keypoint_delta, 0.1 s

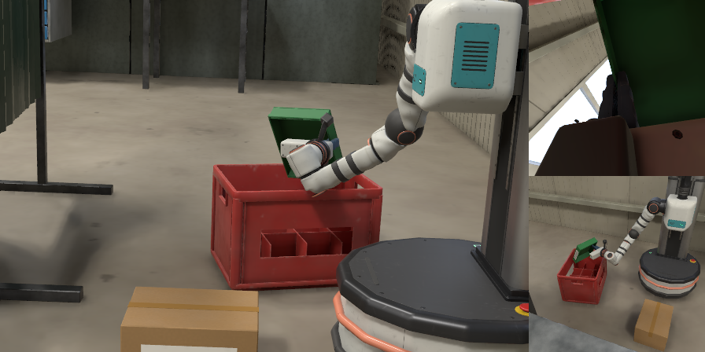R 200 439 2158, 42 -4 91, -90 6 42, 3. Camera 816, 1 24 97, 100 -4 0

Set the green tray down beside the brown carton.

R494491502496511502504510498
